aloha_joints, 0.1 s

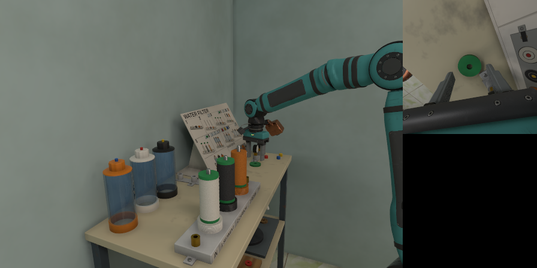R joints 17 6 105 0 69 80, 671 -187 42, 0 0 -100, 99 -12 0, 63. Camera 119 827 421, 64 -74 -23, -76 -65 -3
[0.298, 0.107, 1.836, -0.001, 1.197, 1.397, 0.57]

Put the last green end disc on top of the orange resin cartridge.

[0.294, 0.107, 1.836, -0.001, 1.198, 1.401, 0.57]
